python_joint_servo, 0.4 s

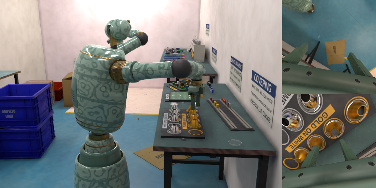R joints 117 52 -110 105 -113 96 -105, 512 -271 83, -1 -1 -100, 80 60 -1, 57. L joints 126 1 73 109 22 120 24, 289 543 272, 0 0 -100, 0 100 0, 110. Torso joints 226. Base. Camera -267 -1584 564, 31 91 -26, 94 -33 -2
right.servo_j([2.037, 0.905, -1.918, 1.830, -1.976, 1.669, -1.827])
right.gripper.move(0.057)
left.servo_j([2.200, 0.016, 1.275, 1.900, 0.386, 2.089, 0.424])
left.gripper.move(0.110)
torso.move(0.226)
base.move(0.000, 0.000, 0.000)

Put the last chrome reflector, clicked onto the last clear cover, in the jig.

right.servo_j([1.969, 0.583, -1.860, 1.554, -1.931, 1.660, -1.808])
left.servo_j([2.201, 0.017, 1.276, 1.899, 0.385, 2.090, 0.424])
